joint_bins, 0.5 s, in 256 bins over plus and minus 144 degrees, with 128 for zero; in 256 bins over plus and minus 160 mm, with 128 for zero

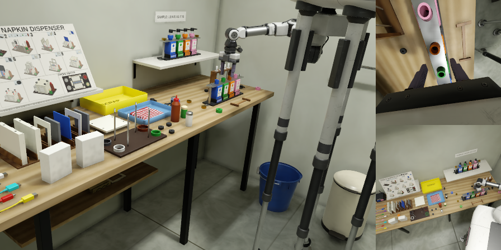R joints 30 101 -95 115 98 -81 -40, 637 204 150, 0 0 -100, -83 -56 0, 56. Torso joints 656. Base. Camera -1062 1085 581, 86 -34 -38, -33 -94 8

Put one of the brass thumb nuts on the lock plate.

123 131 131 129 132 126 137 91 128 128 128 128
